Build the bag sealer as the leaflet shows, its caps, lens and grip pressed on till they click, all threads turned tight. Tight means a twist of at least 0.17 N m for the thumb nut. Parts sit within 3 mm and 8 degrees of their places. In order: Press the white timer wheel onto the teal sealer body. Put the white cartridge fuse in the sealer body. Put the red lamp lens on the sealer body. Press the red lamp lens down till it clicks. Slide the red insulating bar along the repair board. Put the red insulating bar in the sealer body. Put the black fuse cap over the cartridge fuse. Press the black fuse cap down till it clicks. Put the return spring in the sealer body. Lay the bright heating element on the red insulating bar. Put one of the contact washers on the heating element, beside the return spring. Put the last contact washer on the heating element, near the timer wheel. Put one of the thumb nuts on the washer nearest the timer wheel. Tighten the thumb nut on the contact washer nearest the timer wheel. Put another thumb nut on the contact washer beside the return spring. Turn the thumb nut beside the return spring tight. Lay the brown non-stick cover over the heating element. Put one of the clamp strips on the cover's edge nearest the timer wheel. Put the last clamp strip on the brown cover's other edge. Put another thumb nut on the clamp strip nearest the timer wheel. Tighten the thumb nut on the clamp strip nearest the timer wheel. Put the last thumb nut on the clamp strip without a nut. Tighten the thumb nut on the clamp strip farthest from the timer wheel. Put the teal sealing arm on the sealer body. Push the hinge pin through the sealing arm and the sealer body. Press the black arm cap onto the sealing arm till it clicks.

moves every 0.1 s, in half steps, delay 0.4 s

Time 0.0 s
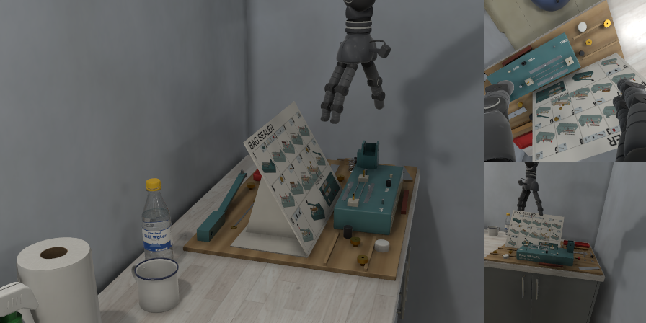C519 R567587596500600500424500435152t500408677i515590678m485590678e677484617

R501498496
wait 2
R499500497e492500504
Re489496507
Re491494510
Re491494510
Re490490511
Re489488513
Re487486513
Re487486515
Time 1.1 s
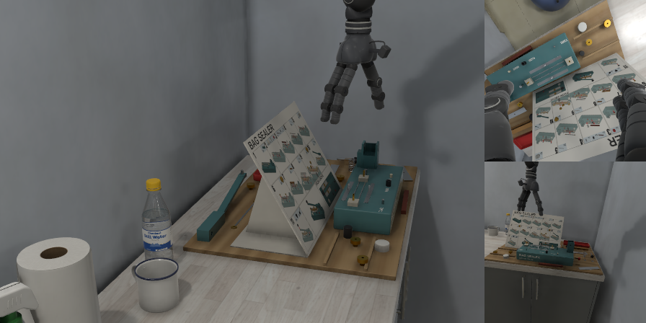C519 R567587596500600500424500435152t500408677i515590678m485590678e676483619

Re487486515
Re487486515
Re487486515
Re487486513
R501500496e487486513
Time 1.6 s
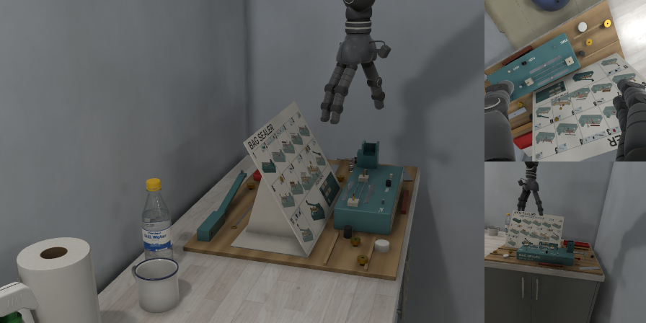C519 R567587596500600500424500435152t500408677i515590678m485590678e674478622

Re485486512
Re485486512
Re486486510
Re486486510
Re486486510
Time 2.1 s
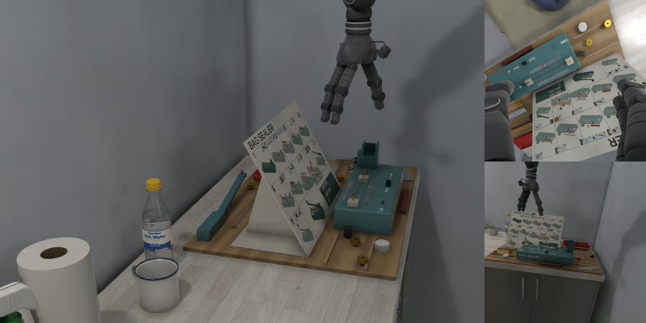C519 R567587596500600500424500435152t500408677i515590678m485590678e672473625

R501496496e486486510
Re489490509
Re490494505
Re491496503
R499494497
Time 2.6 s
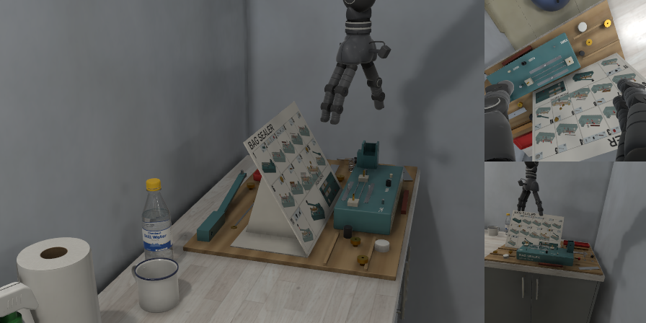C519 R567587596500600500424500435152t500408677i515590678m485590678e669468628

Re493500502
hold
hold
hold
hold
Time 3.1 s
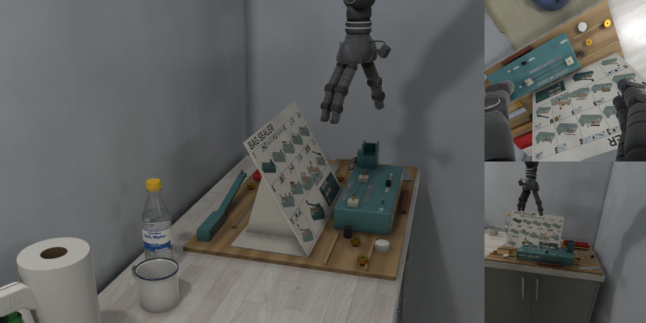C519 R567587596500600500424500435152t500408677i515590678m485590678e667464629

hold
R503498499
R506498502 B500501501
R509498505 B501503502
R511498506500502500500 B501504503
R514498509 B501505504
R518498514 B501506505
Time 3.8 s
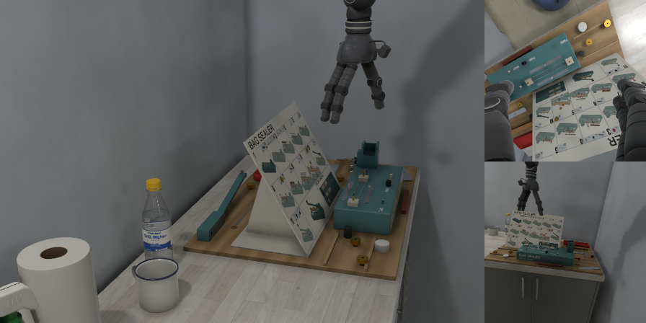C519 R567587596500600500424500435152t500408677i515590678m485590678e667464630

R522496518502502501500 B501507506
R523498518502504501500 B501509507
R529498522501504498500 B502510507
R530498525e524498523 B502510508
R531498527500504500500e528496524 B502511509
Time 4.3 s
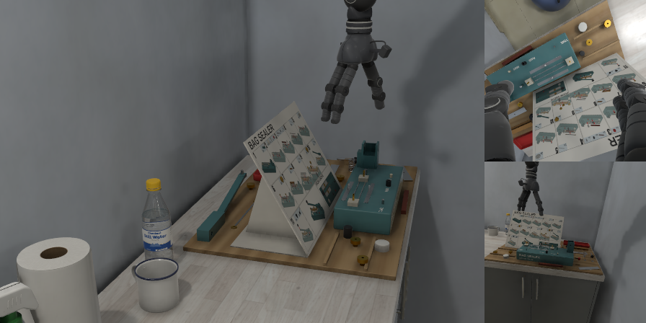C519 R568587596500600499424499435152t500408677i515590678m485590678e667464631

R537496529500504500500e533498528 B503512510
R539496530500504500500e534500530 B503513510
R539498534500504500500e536500531 B502514510
R541498535501506498500 B502514511
R545498536501506498500 B503515512
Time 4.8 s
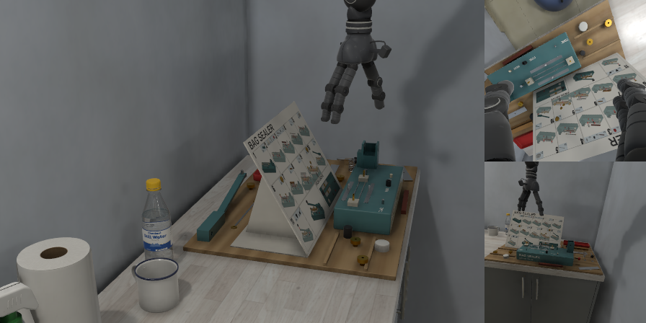C519 R568587596500600500424500435152t500408677i515590678m485590678e665463633

R546496538500504500500 B503516512
R546498538500504500500e546498532 B503516512
R548498539501506498500 B503516513
R549496542501506498500 B503516513
R549498542500504500500 B503517513
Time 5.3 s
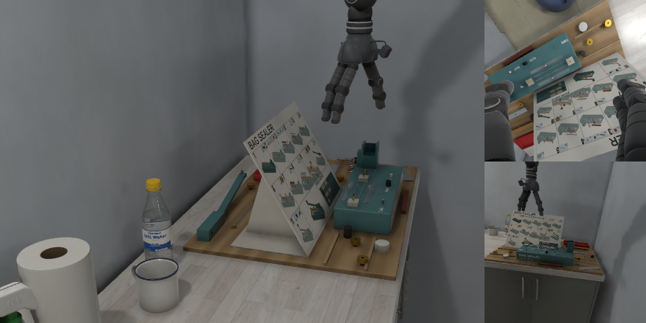C519 R568587596500600500424500435152t500408677i515590678m485590678e664462636

R549498542500504500500e549502531 B503517513
R550498540501506498500e548500528 B503517513
R548496539501506498500e548502528 B503517513
R548496539500506500500e549504531 B503516513
R546498538e549504529 B503516513
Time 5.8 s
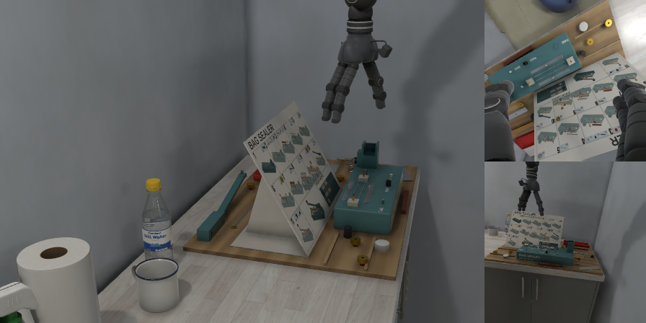C519 R568587597500600500424499435152t500408677i515590678m485590678e663462638

R548498539500504500500 B503516513
R546498538501506498500 B503516512
R543496535503506499500 B503515512
R541498535e543504523 B503514511
R540498532500504500500e544502521 B503513511
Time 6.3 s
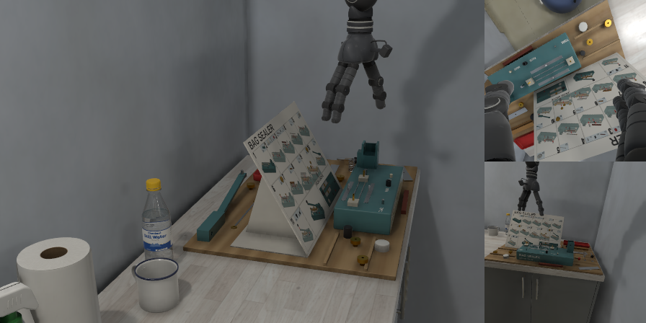C519 R568587597500600499424499435152t500408677i515590678m485590678e663461639

R540498532 B502513510
R537498529501504498500 B502512509
R534496526501504498500 B502512509
R529496522500504500500 B502511508
R527498521 B502509507
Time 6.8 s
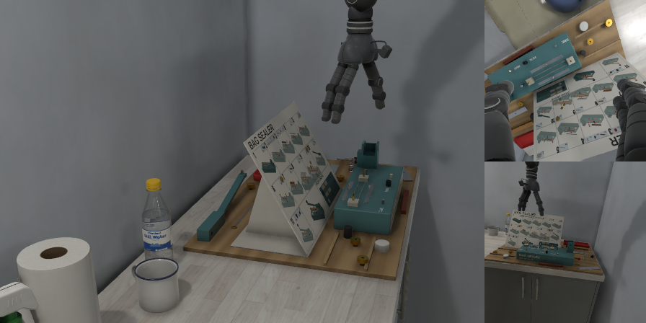C519 R568587597500600500424500435152t500408677i515590678m485590678e662462639

R525498519500502500500 B502508507
R522498518e521500507 B501507506
R517498512503502499500e516498503 B501506505
R515496507e513504506 B501505504
R511498506500502500500e512506508 B501504503
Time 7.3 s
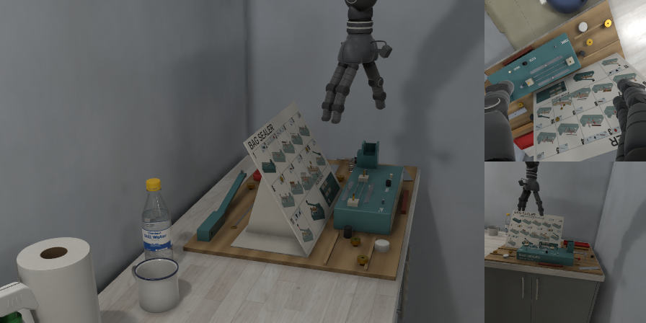C519 R568587596500600499424499435152t500408677i515590678m485590678e663463639

R509496505e509504505 B501503502
Re505506504
hold
R501498496
hold
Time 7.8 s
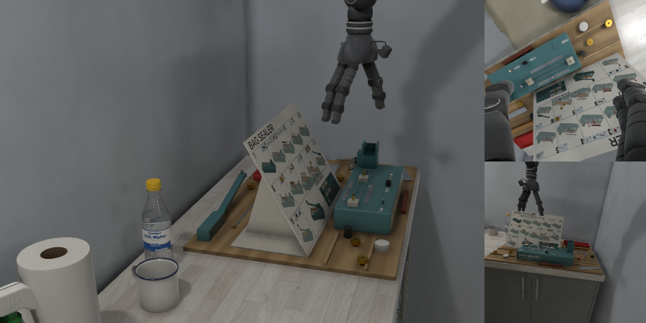C519 R568587596500600500424500435152t500408677i515590678m485590678e662463638

hold
hold
hold
hold
hold
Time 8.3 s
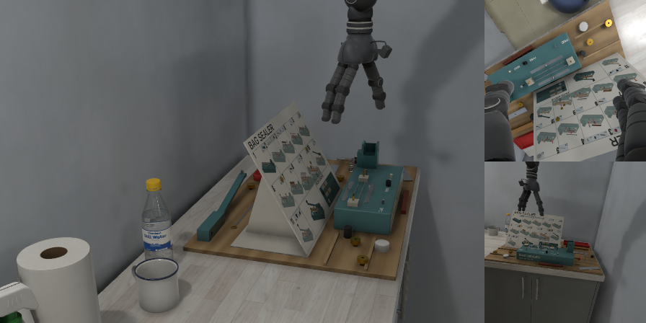C519 R568587597500600500424500435152t500408677i515590678m485590678e663463638

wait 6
R507498479t500507500i500493500m500493500
R514500456500498500500t500512500i500488500m500488500
R519510435499496502500t500511500i500489500m500489500
R524524420499494502500t500509499i500490499m500490499e483510501
R526548422497494501500t500507499i500490499m500490499e472520501
R521566431497496501500t500506500i500489500m500489500
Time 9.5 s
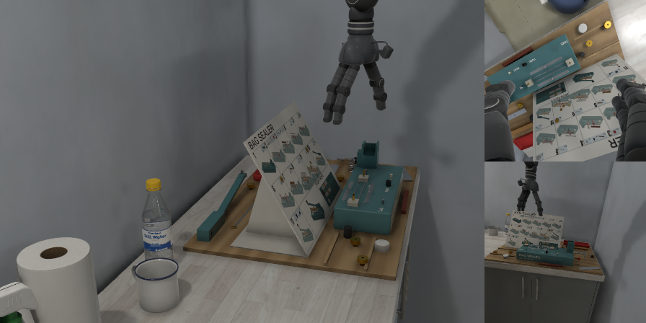C519 R569587594500600500424500435151t500412677i515586679m485586679e662463638

R516584446497496501500t500506500i500488500m500488500
R513594460t500507500i500488500m500488500e456558513
R511598468t500508500i500488500m500488500e454560510
R512598470499498502500t500508500i500488500m500488500e456564511
R511596468t500508500i500488500m500488500e456568511
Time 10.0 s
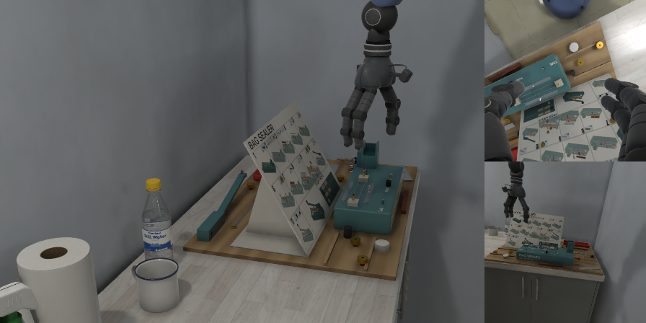C519 R574599576498600499427498431120t500426677i515568678m485568678e655467637

R510596470499498502500t500509500i500488496m500488496e457572509
R510596470t500509500i500488490m500488490e456574505
R509594472499498502500t500510500i500487484m500487484e459578503
R509582473t500509500i500489486m500489486e477598518
R509568478t500511494i500491492m500491492e491596522
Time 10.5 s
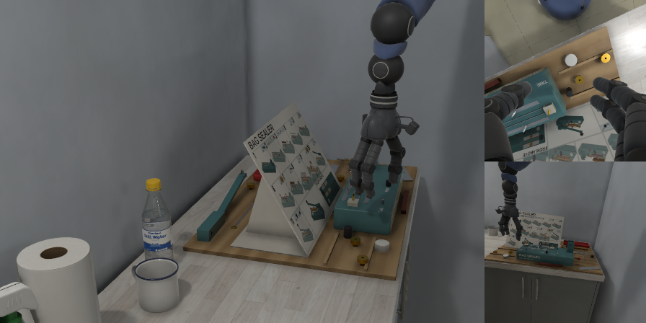C519 R577627567498600498428497430090t500438677i515550678m485550678e641483639

R507548485t500512488i500497497m500497497e492564510
R504530489t500512485i500498499m500498499
R503514492500498500500t500512487
R502502494t500509498i500495498m500495498
Rt500496505i500499500m500499500
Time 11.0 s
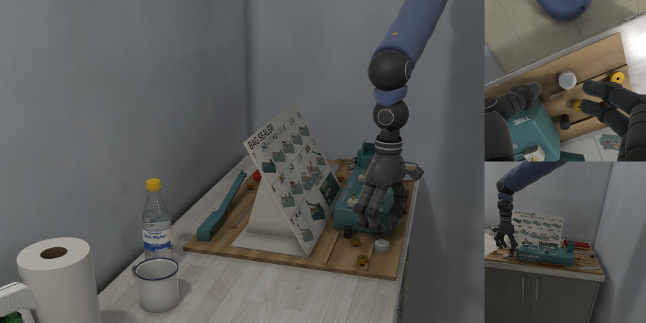C519 R579650561498600497429497429055t500454674i515532661m485532661e631505641

Rt500498500
Rt500500495
Rt500504494
Rt500503497
Rt500506497i500495498m500495498
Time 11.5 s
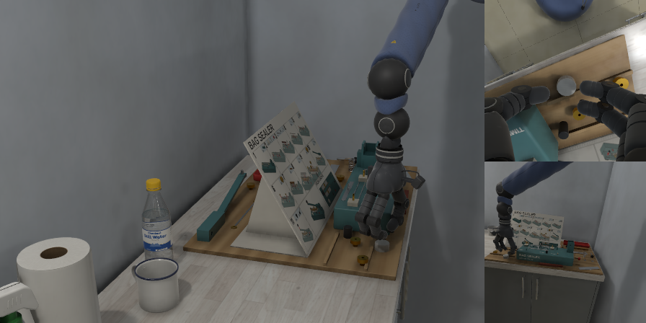C519 R580653560498600497430496429042t500464664i515529659m485529659e629509640

Rt500501500i500501500m500501500
hold
hold
hold
hold
hold
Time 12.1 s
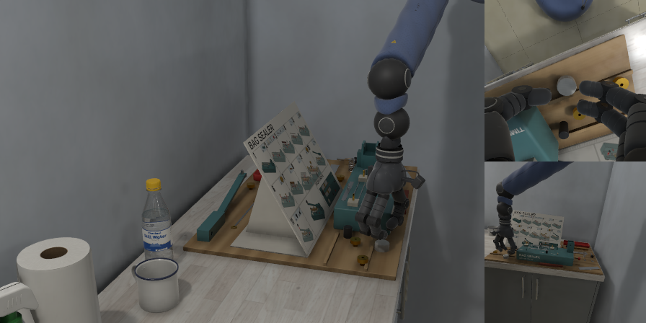C519 R580653560498600497430496429035t500470657i515527659m485527659e629509641

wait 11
R499496496
hold
R501496496
hold
hold
R499516497
R499534497502500501500
R499538496
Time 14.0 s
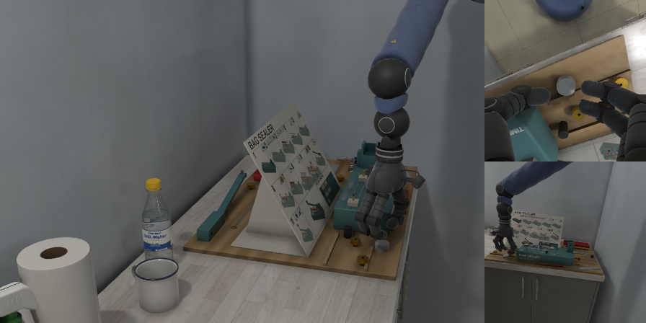C519 R580652560498600497430496429040t500468658i515530660m485530660e629509640

R499528497
R501514496
R501502496
hold
Rt500504500i500496500m500496500
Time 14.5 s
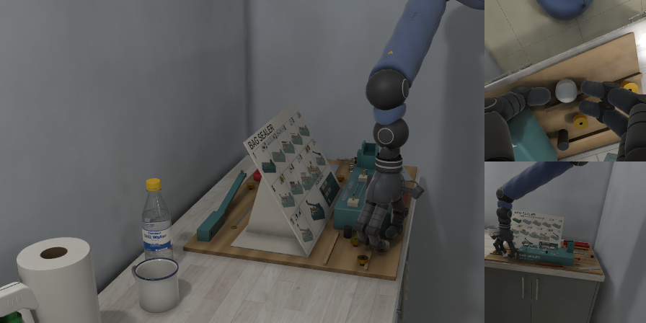C519 R579659560498600498430497429040t500468658i515530660m485530660e627514640

R499498497t500512500i500488500m500488500
hold
Rt500499500i500500499m500500499
Rt500499499i500501499m500500499
Rt500503497i500498498m500498498
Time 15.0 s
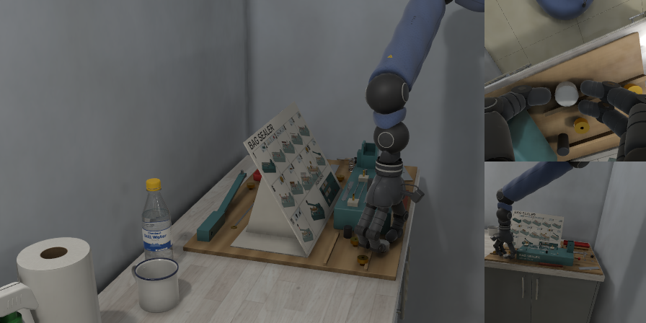C519 R579661560498600498430497429036t500470658i515529660m485529660e627516640

Rt500508496i500494498m500494498
Ri500494498m500494498
Rt500507498i500494498m500493498
Rt500506498i500494498
hold
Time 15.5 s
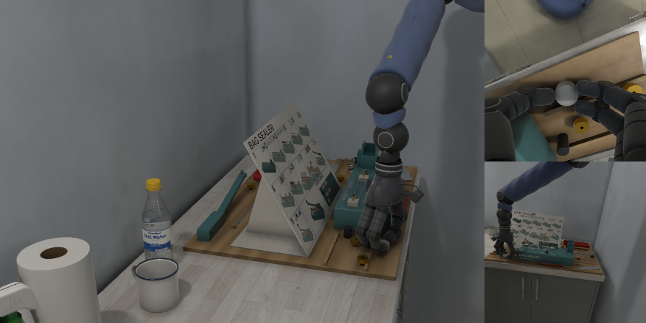C519 R579661560497600498430497429025t500476658i515523659m485523659e627516640

R501494498t500507498i500493498m500493497
R501478498m500492497e511484506
R502458501e517468506
R504436512e532452511
R507422523e551444519
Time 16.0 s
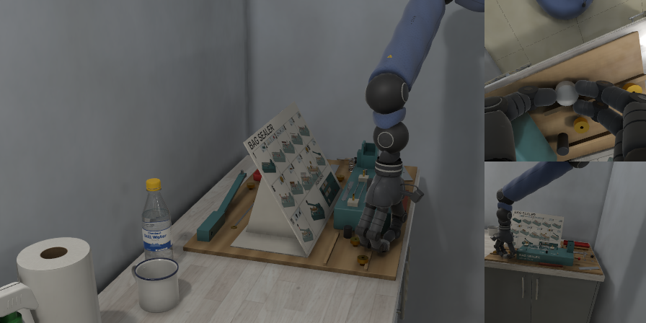C519 R579660560497600498430497429022t500477657i515522659m485522660e627516640

R510414541e568440524
R513422555e579450528
R516450573e588468533
R519480584e589488536
R518500580e580520537
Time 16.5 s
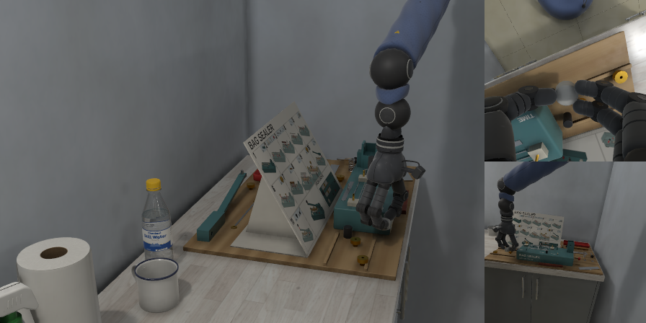C519 R580646564497600498430496429022t500477658i515522660m485522660e633505642

R514512566e570550538
R510514546
R508510528
R503504511
hold
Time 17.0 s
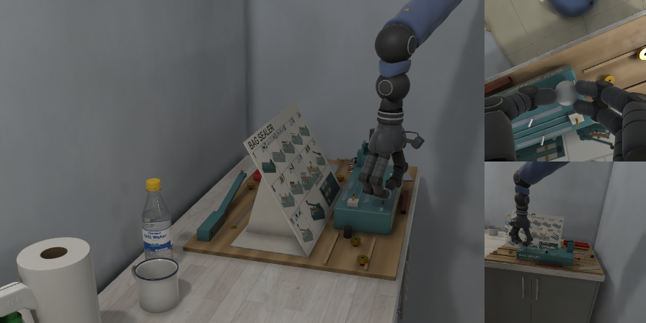C519 R585638585497600497430496429022t500477658i515522660m485522660e655499650

hold
hold
hold
R501502496
R499506496
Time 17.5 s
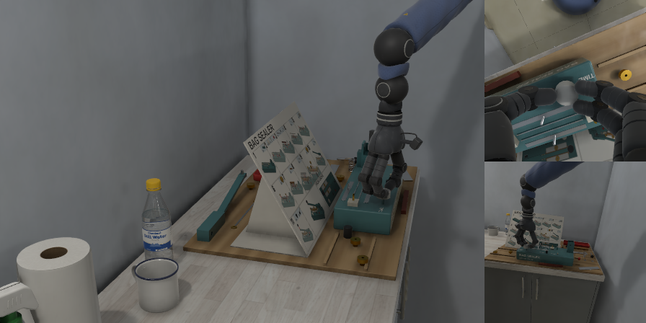C519 R586640591497600498430497429022t500477658i515522660m485522660e662505654

R499508496
R501508496
R501508496
R501508498
R501508498
hold
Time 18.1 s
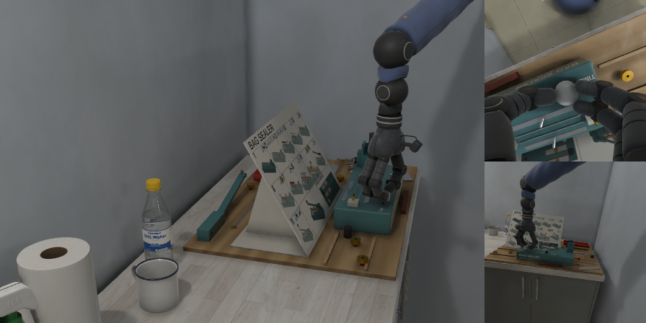C519 R586642591498600498430497429022t500477658i515522660m485522660e661506654

hold
hold
R501504496t500509496i500491495m500490495
R503512497t500514493i500487493m500486492
R503518499t500516492i500485493m500484492
